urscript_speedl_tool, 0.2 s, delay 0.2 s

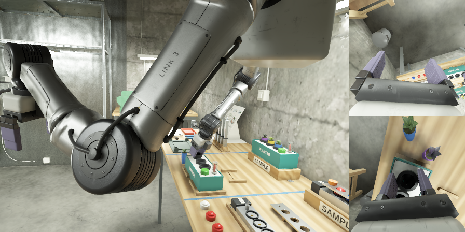R 127 363 1024, -27 91 33, 77 0 63, 49. L -324 151 495, -5 99 9, 32 -7 95, 94. Base. Camera 1345, 1 18 98, 100 -4 0

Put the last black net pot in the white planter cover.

speedl(in_tool([-0.004, -0.001, 0.008, 0.00, 0.00, 0.00]), a=5) # right
rq_move(131) # right
speedl(in_tool([0.000, 0.000, 0.000, 0.00, 0.00, 0.00]), a=5) # left
rq_move(0) # left
set_base([0.000, 0.000, 0.00])
